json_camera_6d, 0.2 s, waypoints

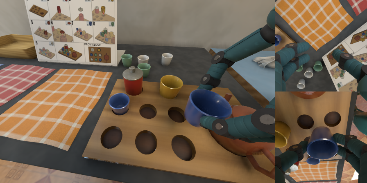R 106 16 132, -29 63 72, -18 70 -69, 40, tips 0 -28 146, 12 27 146, -12 30 146. L -231 -227 159, 0 69 73, -61 -58 55, 38, tips 0 28 146, 12 -27 147, -12 -27 147. Base. Head 9 46. Camera 1035, 0 -70 -72
{"right": {"position": [0.106, 0.016, 0.132], "rotation": [0.940, 0.329, 0.090, -0.180, 0.701, -0.690], "gripper": 0.040, "thumb": [0.000, -0.028, 0.146], "index": [0.012, 0.027, 0.146], "middle": [-0.012, 0.030, 0.146]}, "left": {"position": [-0.231, -0.227, 0.159], "rotation": [-0.793, 0.443, -0.419, -0.609, -0.576, 0.545], "gripper": 0.038, "thumb": [0.000, 0.028, 0.146], "index": [0.012, -0.027, 0.147], "middle": [-0.012, -0.027, 0.147]}, "base": [0.000, 0.000, 0.000], "head": [0.151, 0.798]}

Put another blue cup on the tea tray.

{"right": {"position": [0.098, 0.039, 0.128], "rotation": [0.949, 0.288, 0.130, -0.120, 0.708, -0.696], "gripper": 0.025, "thumb": [0.000, -0.017, 0.143], "index": [0.012, 0.020, 0.145], "middle": [-0.012, 0.020, 0.144]}, "left": {"position": [-0.231, -0.228, 0.159], "rotation": [-0.793, 0.443, -0.419, -0.609, -0.576, 0.545], "gripper": 0.038, "thumb": [0.000, 0.028, 0.146], "index": [0.012, -0.028, 0.147], "middle": [-0.012, -0.027, 0.147]}, "base": [0.000, 0.000, 0.000], "head": [0.151, 0.798]}
